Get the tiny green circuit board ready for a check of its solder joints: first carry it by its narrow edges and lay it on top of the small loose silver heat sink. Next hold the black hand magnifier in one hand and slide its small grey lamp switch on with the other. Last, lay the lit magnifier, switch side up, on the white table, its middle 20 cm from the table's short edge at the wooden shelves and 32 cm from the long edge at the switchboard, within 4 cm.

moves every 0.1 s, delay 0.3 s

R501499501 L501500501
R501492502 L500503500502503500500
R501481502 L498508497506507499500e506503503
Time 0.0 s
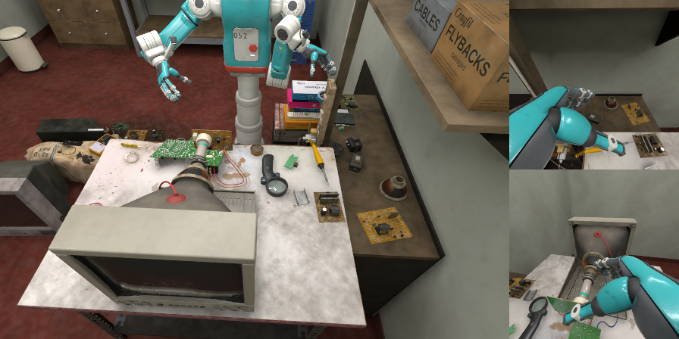C550 R451620423578559479475498403063t510492581i514569582m503570583r492570580l481569568e417628493 L552618440520565426406492467063t510508581i514431582m503430583r492430580l481431568e524643480

R501473502 L496513495510511498500e508504505
R502468501 L495515494511513498500e506504506
R502465501 L494516494512514498500e505504505
R501465502 L494516493512514498500e505503504
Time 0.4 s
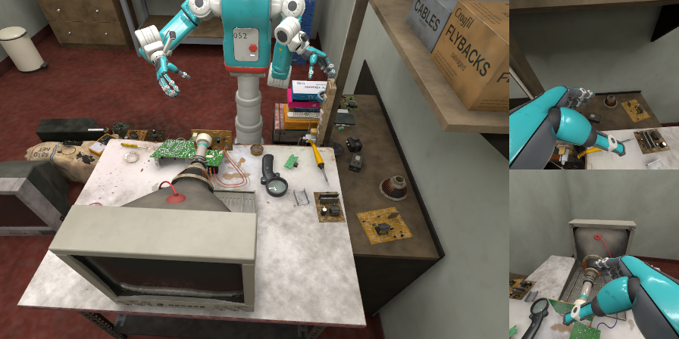C550 R451615423578559479475498403063t510492581i514569582m503570583r492570580l481569568e417626492 L551620439517569429404495473063t510508581i514431582m503430583r492430580l481431568e525643480

R501468502 L494516493512513498500e505502503
R501472501 L494515493511513498500e506502503
R502481502 L494516494511514498500e506502502
L494516494512514498500e505501501
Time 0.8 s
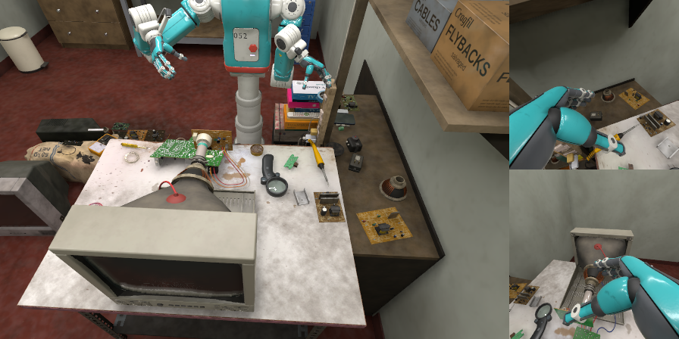C550 R451601423578560479475498403063t510492581i514569582m503570583r492570580l481569568e416619485 L548627436506580440400502492063t510508581i514431582m503430583r492430580l481431568e527645483

L494516493512513498500e504500500
L494515493512513498500
L494516493512513498500
L494516493511514498500
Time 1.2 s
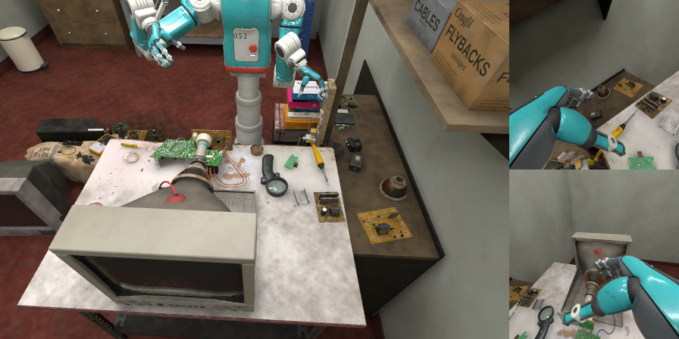C550 R451595424578559479475498403063t510492581i514569582m503570583r492570580l481569568e416614482 L545635433498589454401505513063t510508581i514431582m503430583r492430580l481431568e530646484

R501499501 L494516493511514499500
L494516493512513499500
L495514493511512498500
L495512494509511498500
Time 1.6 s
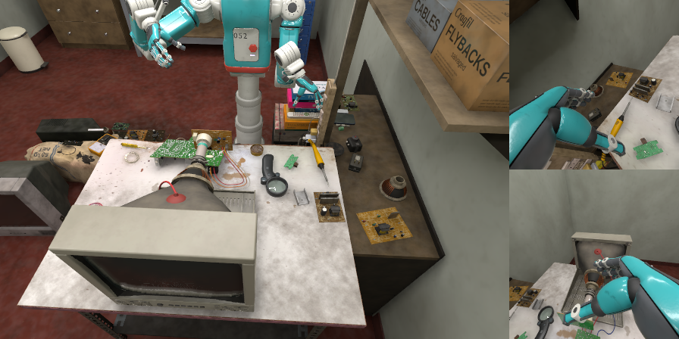C550 R451595423578559479475498403063t510492581i514569582m503570583r492570580l481569568e416615482 L541642430494595471406504533063t510508581i514431582m503430583r492430580l481431568e531646484

L497509497506508499500
L499504500
hold
hold
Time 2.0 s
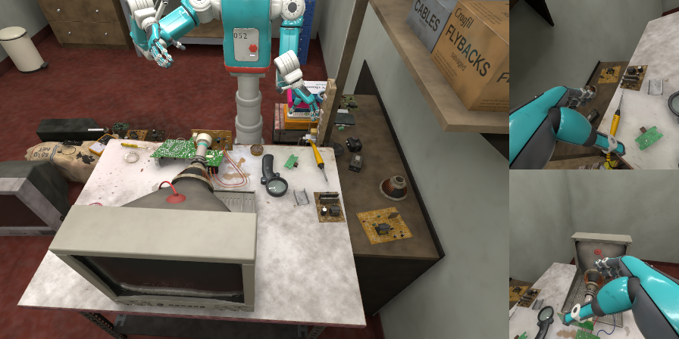C550 R451595423578559479475498403063t510492581i514569582m503570583r492570580l481569568e416614482 L539648427493599487412500548063t510508581i514431582m503430583r492430580l481431568e532646483

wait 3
R502499502 L502499502
hold
R502499502
hold
hold
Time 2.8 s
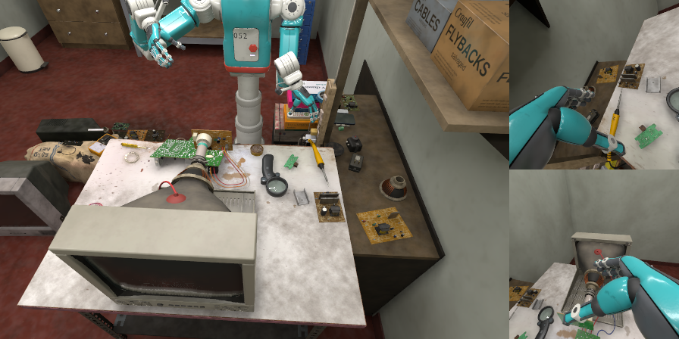C550 R451595423578559479475498403063t510492581i514569582m503570583r492570580l481569568e416614482 L539648428493599488413500550063t510508581i514431582m503430583r492430580l481431568e532646483

R501500502 L501500501
R501504502e501504499 L501503501e499503498
R501510501e500510499 L501510501e497509498
R501516501e500516498 L501516501e495516498
R501521501e500521498 L501521501e495521499
R501526501e500525500 L501526501500500500500e496523501
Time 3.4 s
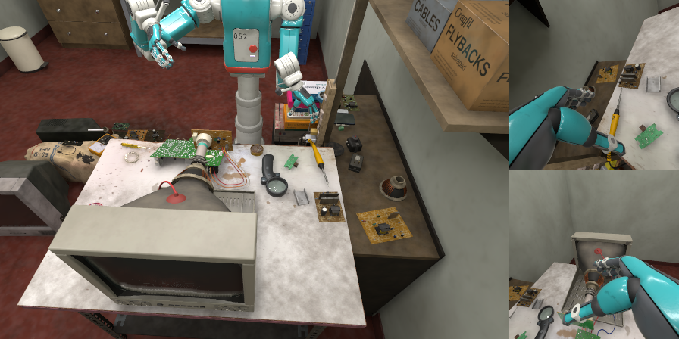C550 R452596424578559479475498403063t510492581i514569582m503570583r492570580l481569568e416615482 L539649428493599488413500550063t510508581i514431582m503430583r492430580l481431568e532646483

R501525501e500524500 L501526502e496523501
R502522502e500522499 L501523502e497522499
R502522502e500522499 L501522501e497522498
R501522502e500522498 L501522501e498521498
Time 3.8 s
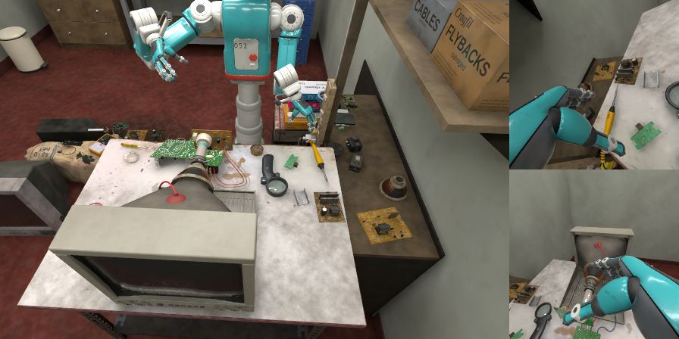C550 R451606423578559479475498403063t510492581i514569582m503570583r492570580l481569568e416624482 L539659427493599488413500550063t510508581i514431582m503430583r492430580l481431568e530655484

R501520501e500521497 L501520501e498521497
R501521501e500521498 L501521501e498521497
R501521501e500522498 L501521501e498521498
R501520502e500521498 L501521501e498521498
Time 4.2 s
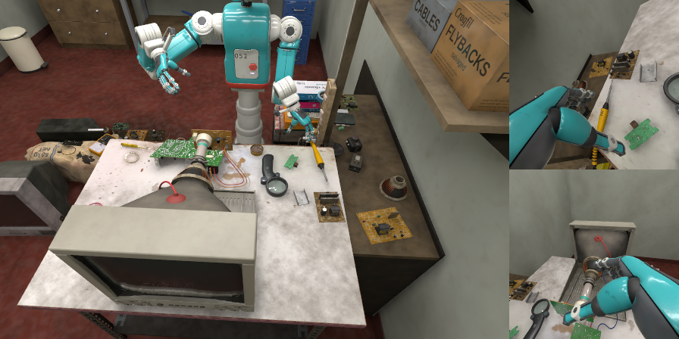C550 R452615423578559479475498403063t510492581i514569582m503570583r492570580l481569568e415633483 L539669428493599488413500550063t510508581i514431582m503430583r492430580l481431568e529664484

R502519502e500520497 L501519501e498521497
R501520502e500521497 L501520501e497521497
R501520501e500521497 L501520501e497521497
R501519501e499520497 L501519501e497521497
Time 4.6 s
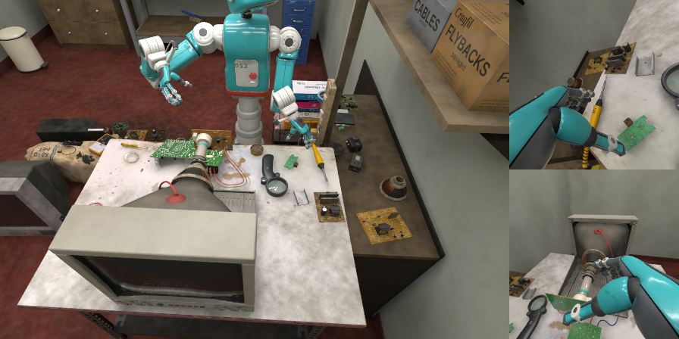C550 R452624423578559479475498403063t510492581i514569582m503570583r492570580l481569568e415642482 L539678427493599488413500550063t510508581i514431582m503430583r492430580l481431568e528674484

R501516502e499518496 L501516502e498520495
R501510502e500513496 L501511502e498516494
Le497507496
hold
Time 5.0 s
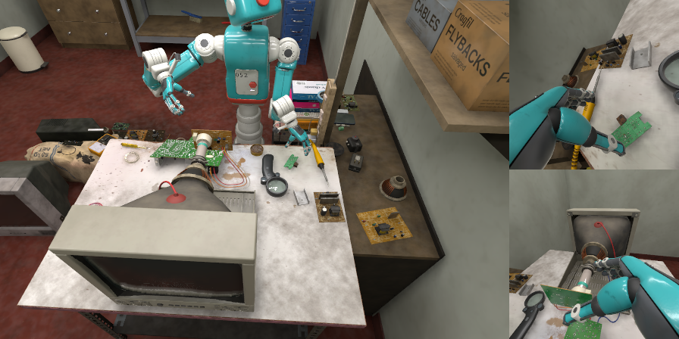C550 R452633423578559479475498403063t510492581i514569582m503570583r492570580l481569568e414651482 L539686427493599488413500550063t510508581i514431582m503430583r492430580l481431568e527683484

R501500502
hold
hold
hold
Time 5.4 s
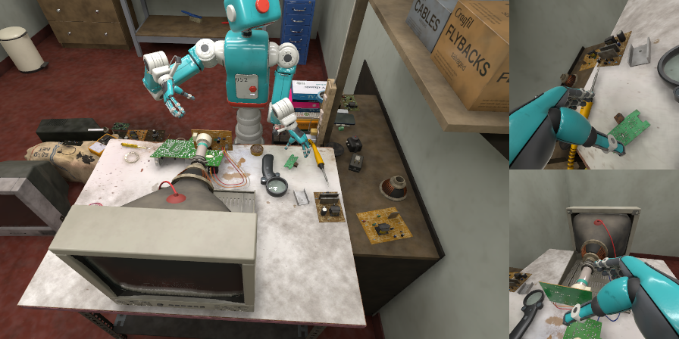C550 R452634424578559479475498403063t510492581i514569582m503570583r492570580l481569568e414654481 L539688428493599488413500550063t510508581i514431582m503430583r492430580l481431568e526687482

hold
Lr500505501l500501501
Li501500500m501500500r500525498l501513504
Li502500500r501541480l504534499
Lm501500500r502535467l505541481
Lm501500500r501517470l503527469
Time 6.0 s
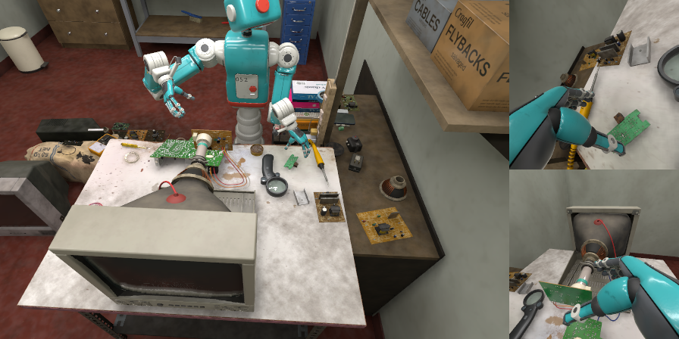C550 R452635424578559479475498403063t510492581i514569582m503570583r492570580l481569568e414654481 L539688428493599488413500550063t510508581i514431582m503430583r492433581l481432568e526687483

Ll501509476
hold
Ll500499497
L499506501t500493501i500507501m500505500r500500497l500500497e504502502
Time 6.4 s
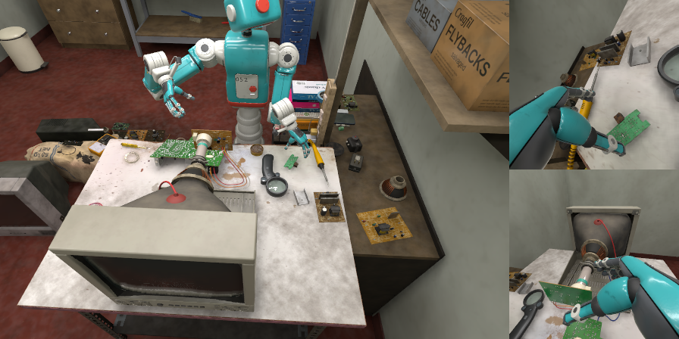C550 R452635424578559479475498403063t510492581i514569582m503570583r492570580l481569568e414654481 L539688428493599488413500550063t510508581i516431582m504430583r493474549l486475547e526687483

L498518502e511505509
L497526503m500505500e514506513
L497527503t500496500i500501500m500502500e511505513
L498524502r500500498l501499499
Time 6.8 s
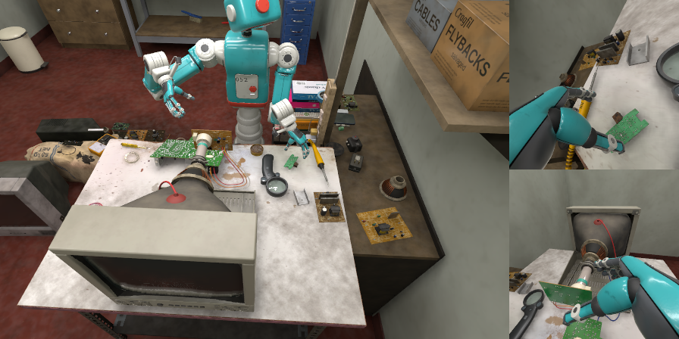C550 R451635424578559479475498403063t510492581i514569582m503570583r492570580l481569568e414654481 L538690428493599488413500550060t510504582i516435583m504433583r493474545l486474540e527687483

L499519501t500501500m500501500r500499500l501500500
L500512501
L501505501r500500501
L501501501
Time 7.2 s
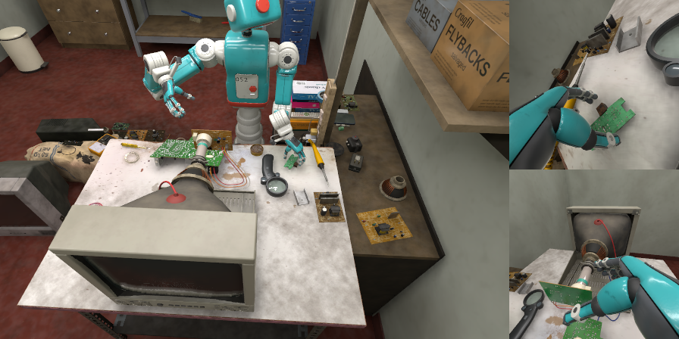C550 R452635424578559479475498403063t510492581i514569582m503570583r492570580l481569568e414654481 L537701428493599488413500549052t510499582i516438583m504436583r493474543l486474539e531690489

hold
Lt500489500i500510500m500511500
hold
Lt500499500i500499500m500501500
Lt500499500i500498500m500499500r500500499l500499499
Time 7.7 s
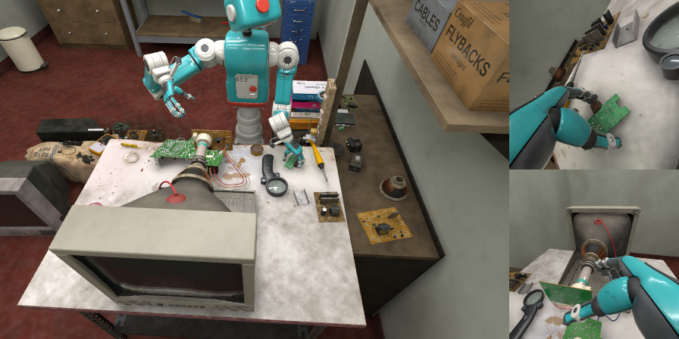C550 R452635424578559479475498403063t510492581i514569582m503570583r492570580l481569568e414654481 L537703428493599488413500549054t510501582i516438583m504437583r493474544l486475539e531690490

Lt500497500i500500499m500501500r500500498l500500499
Ll500500499
Ll500500499
Li500501500r500499499
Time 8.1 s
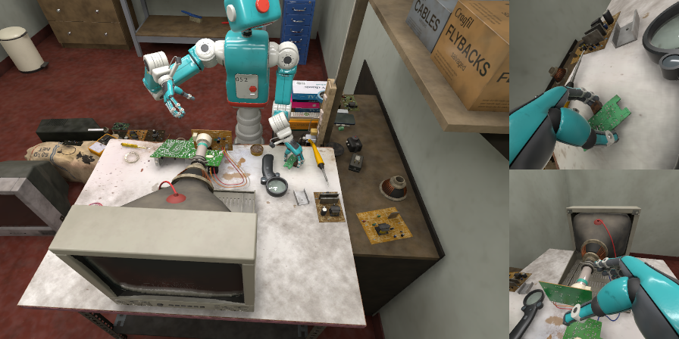C550 R452635424578559479475498403063t510492581i514569582m503570583r492570580l481569568e414654481 L537703428493599488413500549044t510496583i516441583m504442583r493474544l486474539e531690490

Lt500497500
L501498501
L501489501m500502499
L501479500
L501474497500501500500
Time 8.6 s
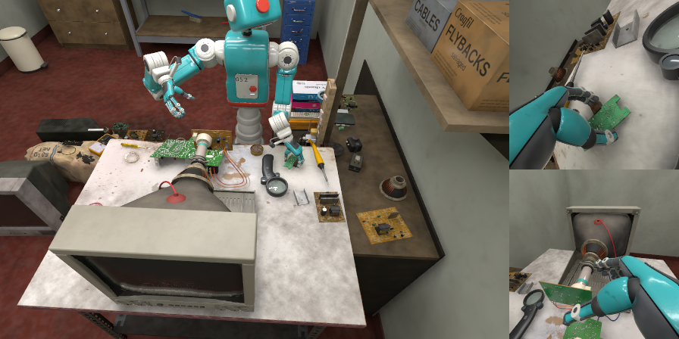C550 R452635424578559479475498403063t510492581i514569582m503570583r492570580l481569568e414654481 L537703428493599488413500549042t510495582i516443583m504443583r493473542l486474538e531690490

L502475492500503500500
L503483481500508500500
L504491471500514500500
L505497465500517500500
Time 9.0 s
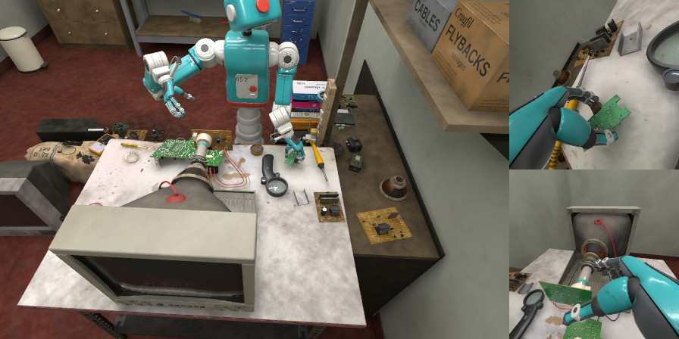C550 R452635424578559479475498403063t510492581i514569582m503570583r492570580l481569568e414654481 L537696428493599488413500550042t510495582i516443583m504443582r493473542l486474538e531689487

L505500462500518500500
L505502461500518500500
L505502461499517500500e497482475
L505501461499517501500e488478474
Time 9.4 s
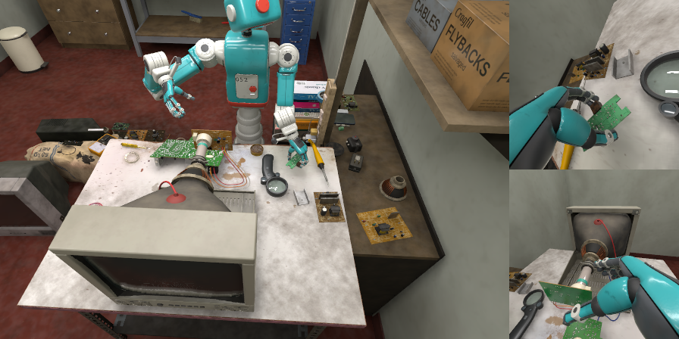C550 R452635424578559479475498403063t510492581i514569582m503570583r492570580l481569568e414654481 L538692416491599490423500564041t510495582i516443583m504443582r493473542l486474538e533685477

L504501462499517501500e488473473
L503501468499515500500e494473476
L502501476500512500500e499475480
L501501487500507500500e501484488
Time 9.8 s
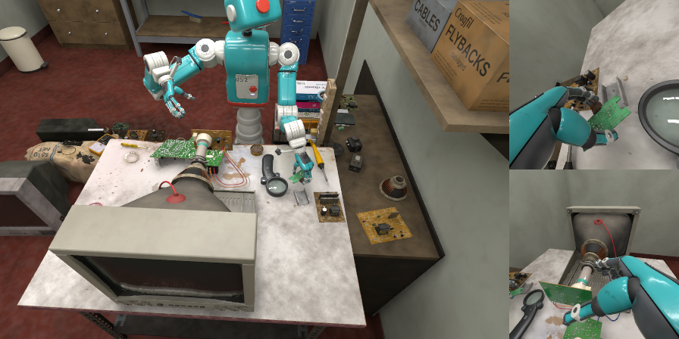C550 R452635424578559479475498403063t510492581i514569582m503570583r492570580l481569568e414654481 L540692399489599493442500581041t510495582i516443583m504443582r493473542l486474538e533678467

Le500493495
hold
hold
L501499502
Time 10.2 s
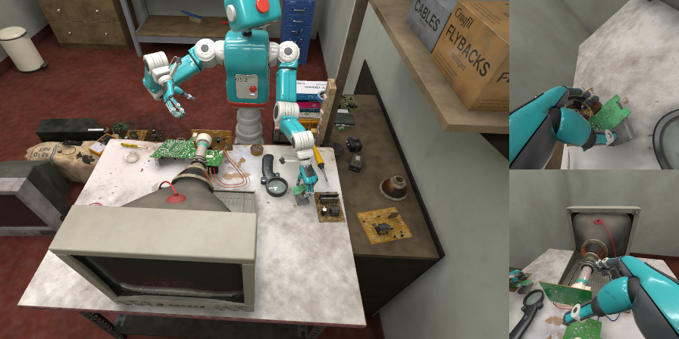C550 R452635424578559479475498403063t510492581i514569582m503570583r492570580l481569568e414654481 L540693388487599495457499590041t510495582i516443583m504443582r493473542l486474538e531669459

hold
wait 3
L500506503499500502500
L500513503499500503500
L500513502
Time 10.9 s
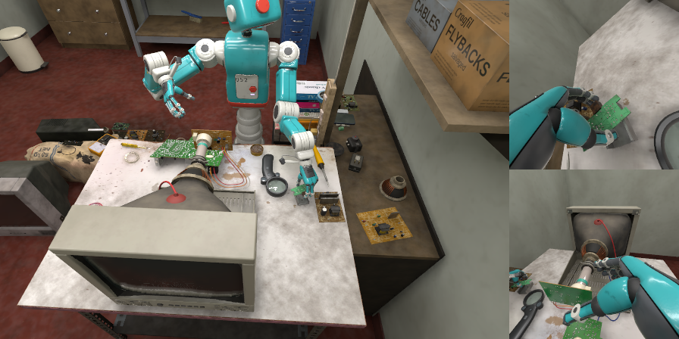C550 R452635424578559479475498403063t510492581i514569582m503570583r492570580l481569568e414654481 L540693388487599494457500590041t510495582i516443583m504443582r493473542l486474538e531668459

L501510502t500498500m500501500
Lt500499500
L501501502t500501500i500499500m500499500
Lt500503500i500496500m500497500
